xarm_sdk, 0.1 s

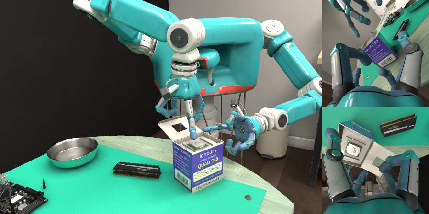R 469 -235 154, -16 -5 -99, -98 -7 17, 118, tips 0 -90 113, 19 0 91, 0 41 123, -42 0 123. L 470 -115 86, 35 -94 -1, -94 -35 1, 122, tips 0 69 123, 20 0 91, 0 -66 124, -20 0 91. Camera 1052 -387 390, -93 17 -31, 19 98 -5
right.set_servo_cartesian([469.2, -234.9, 153.7, 170.5, -2.3, -85.5])
right.set_gripper_position(798)
right.move_thumb(0.0, -90.4, 113.1)
right.move_index(19.0, 0.0, 90.8)
right.move_middle(0.0, 41.4, 123.2)
right.move_ring(-41.6, 0.0, 123.3)
left.set_servo_cartesian([470.5, -115.2, 86.1, 129.0, -89.5, -18.2])
left.set_gripper_position(821)
left.move_thumb(0.0, 68.8, 123.0)
left.move_index(19.7, 0.0, 90.8)
left.move_middle(0.0, -66.4, 123.6)
left.move_ring(-19.7, 0.0, 90.8)

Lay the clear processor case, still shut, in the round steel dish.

right.set_servo_cartesian([497.5, -232.8, 149.1, 175.8, -2.2, -100.3])
right.set_gripper_position(799)
right.move_thumb(0.0, -89.6, 113.8)
right.move_index(19.3, 0.0, 91.1)
right.move_middle(0.0, 41.6, 123.3)
right.move_ring(-41.7, 0.0, 123.4)
left.set_servo_cartesian([453.4, -67.9, 101.7, 113.9, -89.6, -3.3])
left.move_thumb(0.0, 69.7, 123.2)
left.move_index(19.8, 0.0, 90.8)
left.move_middle(0.0, -66.9, 123.6)
left.move_ring(-19.8, 0.0, 90.8)
